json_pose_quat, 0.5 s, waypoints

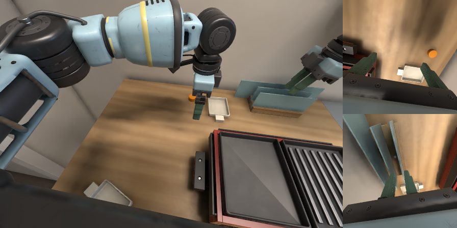R 635 -327 124, 1 26 -96, -100 -1 -1, 22. L 526 -15 112, 1 1 -100, 100 2 1, 110. Base. Head 10 50. Camera 199 13 431, 63 11 -77, 17 -98 0
{"right": {"position": [0.635, -0.327, 0.124], "rotation": [0.098, -0.706, 0.695, 0.089], "gripper": 0.022}, "left": {"position": [0.526, -0.015, 0.112], "rotation": [0.001, -0.702, -0.712, -0.007], "gripper": 0.110}, "base": [0.000, 0.000, 0.000], "head": [0.175, 0.876]}

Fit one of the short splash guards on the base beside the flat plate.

{"right": {"position": [0.630, -0.329, 0.095], "rotation": [0.094, -0.699, 0.703, 0.089]}, "left": {"rotation": [0.000, -0.699, -0.716, -0.005]}}
